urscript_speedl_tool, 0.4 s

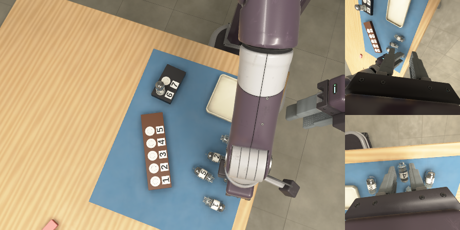R 147 723 56, 13 99 -7, -23 -4 -97, 31. L 244 580 165, -47 88 0, 86 45 -24, 36. Camera 756, 0 96 28, 100 1 0

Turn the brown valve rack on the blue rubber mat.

speedl(in_tool([-0.074, -0.010, -0.103, 0.02, -0.05, -0.75]), a=5) # right
rq_move(156) # right
speedl(in_tool([0.001, 0.000, -0.001, 0.00, 0.00, 0.00]), a=5) # left
rq_move(158) # left
